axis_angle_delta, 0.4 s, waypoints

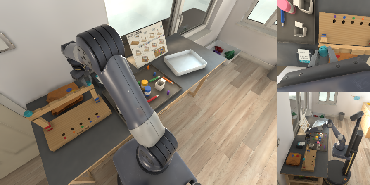R 581 128 231, 0 0 -100, -48 88 0, 30. Base. Camera 5 116 784, 51 -31 -80, -52 -86 0

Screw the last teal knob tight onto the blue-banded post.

position: 0.0 0.0 0.0; rotation: -0.03 0.05 1.00 1.5; gripper: 4.0
base: 0.0 0.0 0.0
